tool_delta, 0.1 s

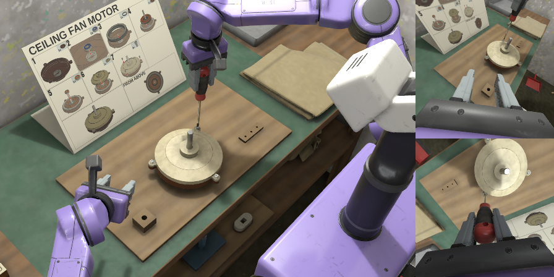R 52 875 938, 0 100 2, -86 1 -52, 33. L -115 897 637, 19 56 81, 98 -1 -22, 42. Base. Camera 1924, 6 75 65, 100 -8 0

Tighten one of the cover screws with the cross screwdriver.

R500500509500499513467 L500500500 B500500500
